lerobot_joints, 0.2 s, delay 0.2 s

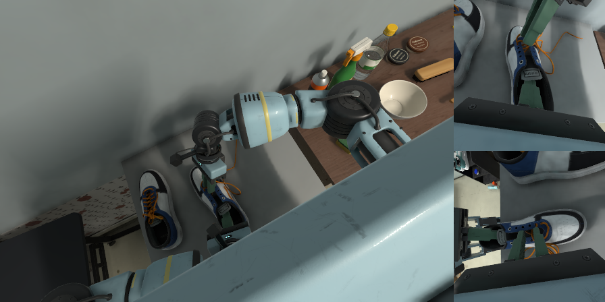R joints 106 21 -91 83 -67 74 -33, 476 -5 109, -32 40 -86, 94 5 -33, 18. L joints 107 16 -112 136 -153 90 109, 377 4 89, 65 -23 -72, -31 -95 2, 0. Torso joints 440. Base. Camera 307 -37 744, 33 -11 -94, -59 -80 -11
{"right_j1.pos": 105.8, "right_j2.pos": 21.2, "right_j3.pos": -91.4, "right_j4.pos": 82.7, "right_j5.pos": -66.5, "right_j6.pos": 74.0, "right_j7.pos": -32.6, "right_grip.pos": 16, "left_j1.pos": 107.2, "left_j2.pos": 16.3, "left_j3.pos": -111.5, "left_j4.pos": 135.7, "left_j5.pos": -153.1, "left_j6.pos": 90.4, "left_j7.pos": 109.4, "left_grip.pos": 0, "t1.pos": 440.1, "forward.pos": 0.0, "left.pos": 0.0, "turn_left.pos": 0.0}

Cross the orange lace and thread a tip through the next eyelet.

{"right_j1.pos": 107.4, "right_j2.pos": 18.7, "right_j3.pos": -92.8, "right_j4.pos": 80.7, "right_j5.pos": -67.3, "right_j6.pos": 77.2, "right_j7.pos": -32.4, "right_grip.pos": 16, "left_j1.pos": 107.2, "left_j2.pos": 16.4, "left_j3.pos": -111.5, "left_j4.pos": 135.7, "left_j5.pos": -153.1, "left_j6.pos": 90.3, "left_j7.pos": 109.3, "left_grip.pos": 0, "t1.pos": 440.1, "forward.pos": 0.0, "left.pos": 0.0, "turn_left.pos": 0.0}
